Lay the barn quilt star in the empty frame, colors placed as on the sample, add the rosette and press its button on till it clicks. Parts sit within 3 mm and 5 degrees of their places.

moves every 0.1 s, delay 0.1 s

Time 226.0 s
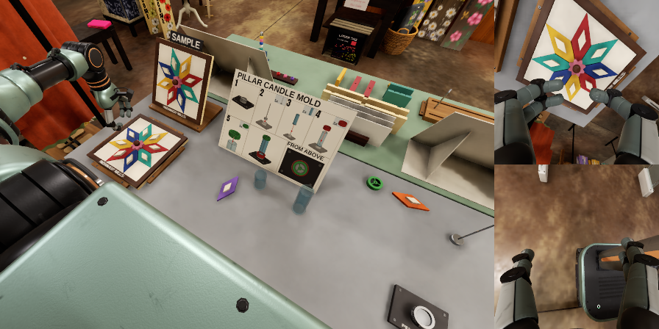C555 R545731155455578457416479550126t500425646i512574647m488574647e547614155 L392638390500600500498500400034t500526629i512475631m488475631e388563312 E532555

hold
hold
hold
hold
hold
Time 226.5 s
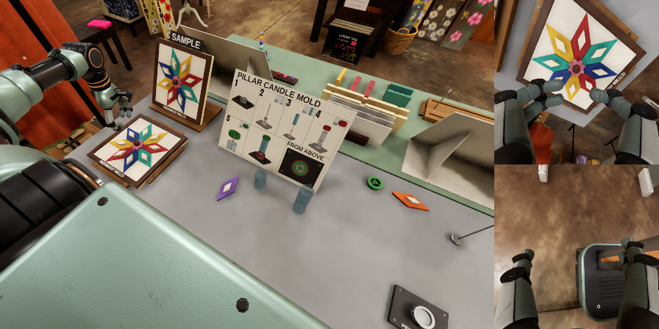C555 R545731155455578457416479550126t500425646i512574647m488574647e547614155 L392638390500600500497500400034t500526629i512475631m488475631e388563312 E532555

hold
hold
hold
hold
hold
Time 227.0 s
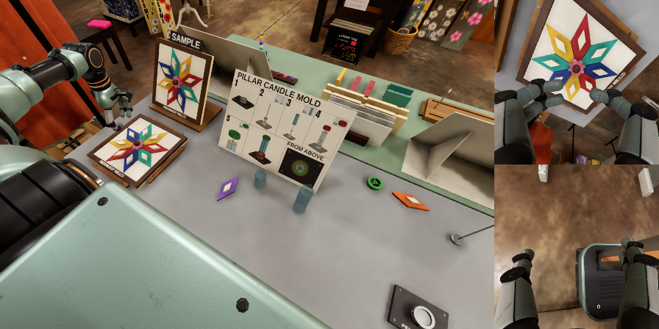C555 R545731155455578457416479550126t500425646i512574647m488574647e547614155 L392638390500600500497500400034t500526629i512475631m488475631e388563312 E532555

done
